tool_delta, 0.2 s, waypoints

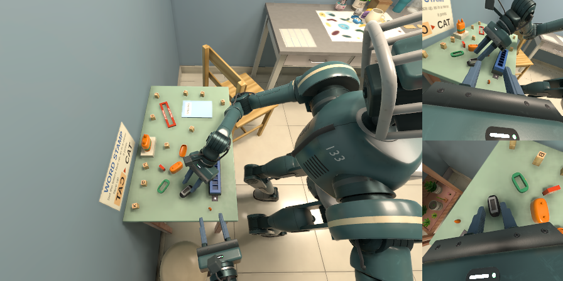R -60 691 211, -46 77 -44, -70 -1 71, 33. L 18 616 80, -20 28 94, 98 -1 21, 49. Base. Camera 744, 2 86 50, 100 -3 0

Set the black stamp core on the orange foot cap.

R500501529500500502500 L501499500500501501500 B500500500
